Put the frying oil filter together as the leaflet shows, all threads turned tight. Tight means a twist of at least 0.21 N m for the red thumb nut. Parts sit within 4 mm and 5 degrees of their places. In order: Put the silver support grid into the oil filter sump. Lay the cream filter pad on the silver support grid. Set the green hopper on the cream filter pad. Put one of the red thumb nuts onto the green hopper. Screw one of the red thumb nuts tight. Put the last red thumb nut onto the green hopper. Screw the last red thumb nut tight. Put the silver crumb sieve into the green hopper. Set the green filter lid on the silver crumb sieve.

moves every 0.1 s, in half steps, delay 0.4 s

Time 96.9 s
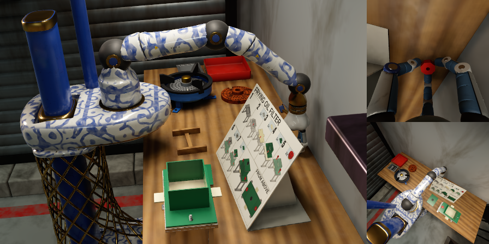C528 R587726607500600500599500490030t500477647i521512647m481511647e519619615

Rt500509496i488492494m514492493
Ri488493494m512493494
hold
hold
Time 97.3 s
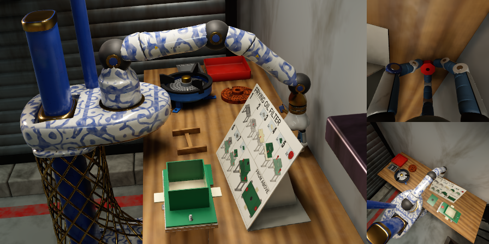C528 R587726607500600500599500490025t500479646i518511646m483510646e519619615

R498480501
R496456500
R491426501
R488406500
R487390501t500510496i487493494m513492493
R487384501t500511495i486492493m515492492
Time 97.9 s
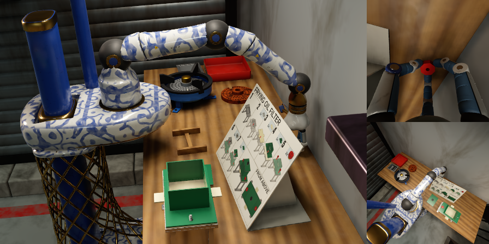C528 R587723607500600500599500490025t500479646i519510646m483510646e518615615

R487384501e467428511
R486386499
R485390495
R483398487
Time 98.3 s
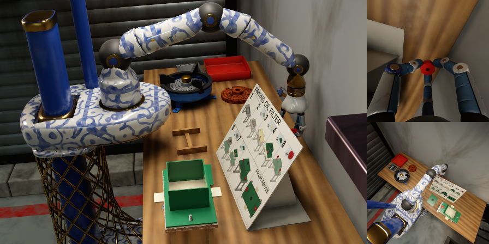C528 R584706607501600500599499490025t500479646i518510646m483510646e514602616

R482406478
R480414470501502502500
R476426461501504502500
R473434451
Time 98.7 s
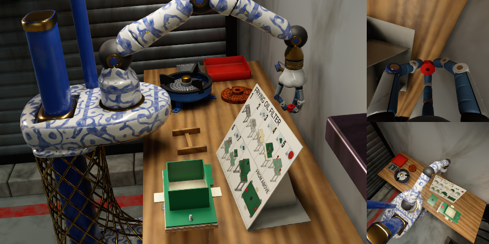C528 R581679607501600500599499489025t500479646i519510646m483510646e505585617

R467442438498504501500
R464450426498504501500
R460462410500506500500
R458472399500506500500
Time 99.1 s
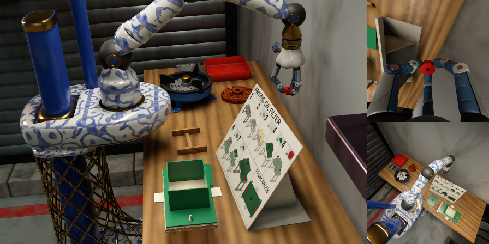C528 R577664601500600501599500488025t500479646i519510646m483510646e500578615

R453484388500506500500
R452492382498508501500
R451498376498508501500m514491492
R449498377500508500500
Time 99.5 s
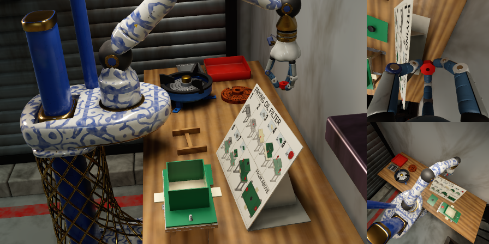C528 R568652583500600500599500484025t500479646i519510646m483510646e492571607

R443500378500508500500
R439500383500508500500
R430500388498508501500t500507497i490495495m510493495
R421498393498508501500
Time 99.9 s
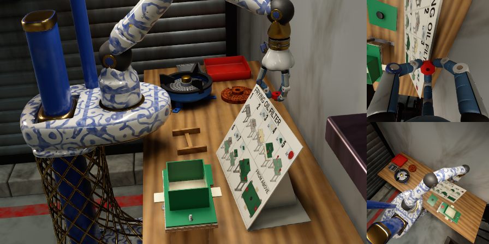C528 R559651561500600500598500479025t500479646i519510646m483510646e489570599

R415498402500506500500
R407498404500508500500t500509497i489495495m511494495
R402500407498508501500t500509496i489494495m512493494
R400500408498508501500t500510496
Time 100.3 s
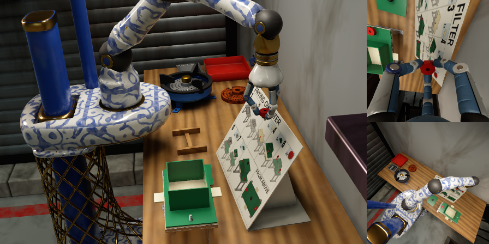C528 R544651533500600500596500473026t500479646i518510646m482510646e484571586

R400498408500508500500t500509496
R400498408500508500500
R400500408498508501500
R406508414498508501500
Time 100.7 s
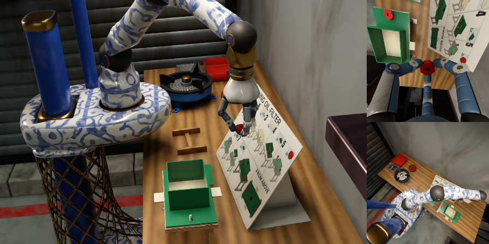C528 R524651513500600500595500468026t500479646i518511646m482509646e477571577

R422530428497508499500
R444556450499508498500
R467582473500506500500t500510496m513493494
R487596489498506501500t500511495i487492493m515492492
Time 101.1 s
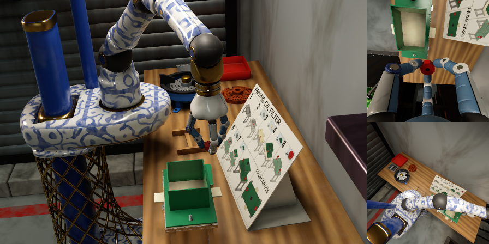C528 R502651493500600500593500462025t500479646i518510646m482509646e471576565

R499590498498504501500t500513494i485491492m516491491
R503572501i484491492m517490491
R501550502500502500500t500513494
R499530503i483491491m517490490
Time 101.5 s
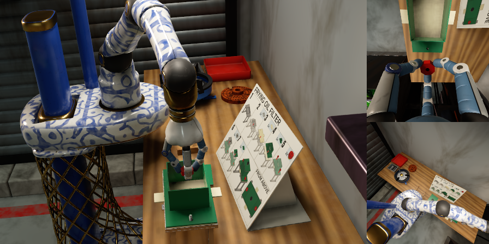C528 R492664484500600501591500458025t500479646i518510646m482510646e469582559

R500514500t500509496i489494495m512493494
hold
hold
Ri488493494
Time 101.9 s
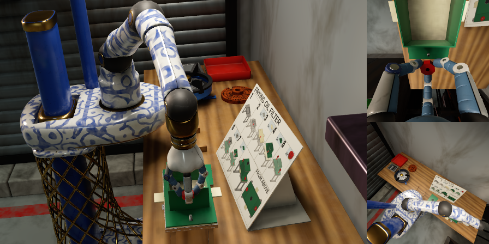C528 R492679484500600501590500456025t500479646i518510646m483510646e471586556

hold
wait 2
R502514499
R503528498498498501500
R502538496
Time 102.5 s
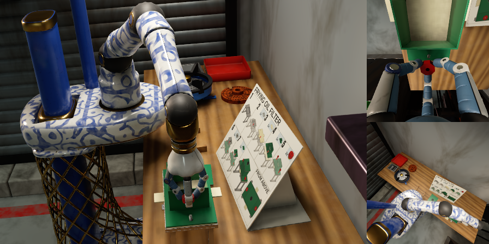C528 R492680484500600500590500456025t500479646i519510646m483510646e471586556

R502536499
R502528499499500498500
R500520500
R500514500
